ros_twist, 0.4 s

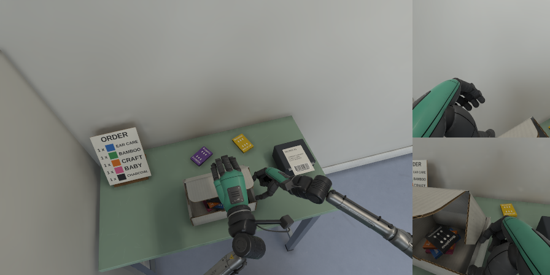R 664 -4 98, -6 64 -76, 100 9 1, 27, tips 15 18 124, 15 76 126, 7 44 74, -9 40 66, -21 39 59. L 656 84 271, 76 5 -65, -65 -5 -76, 48, tips 15 -15 124, 21 -79 125, 4 -78 125, -13 -80 122, -27 -80 109. Base. Camera 308 149 933, 59 -2 -81, -14 -99 -8

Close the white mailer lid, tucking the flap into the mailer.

right_twist: {linear: {x: 0.000, y: -0.001, z: -0.005}, angular: {x: 0.00, y: 0.00, z: 0.00}}
right_gripper: {position: 0.026}
right_thumb: {thumb_x: 0.000, thumb_y: 0.009, thumb_z: 0.000}
right_index: {index_x: 0.000, index_y: 0.000, index_z: 0.000}
right_middle: {middle_x: 0.000, middle_y: 0.000, middle_z: 0.000}
right_ring: {ring_x: 0.000, ring_y: 0.000, ring_z: 0.000}
right_little: {little_x: 0.000, little_y: 0.000, little_z: 0.000}
left_twist: {linear: {x: -0.018, y: 0.012, z: -0.059}, angular: {x: -0.01, y: 0.06, z: -0.06}}
left_gripper: {position: 0.049}
left_thumb: {thumb_x: 0.000, thumb_y: 0.000, thumb_z: 0.000}
left_index: {index_x: 0.000, index_y: 0.000, index_z: 0.000}
left_middle: {middle_x: 0.000, middle_y: 0.000, middle_z: 0.000}
left_ring: {ring_x: 0.000, ring_y: 0.000, ring_z: 0.000}
left_little: {little_x: 0.000, little_y: 0.000, little_z: 0.000}
cmd_vel: {linear: {x: 0.000, y: 0.000}, angular: {z: 0.000}}
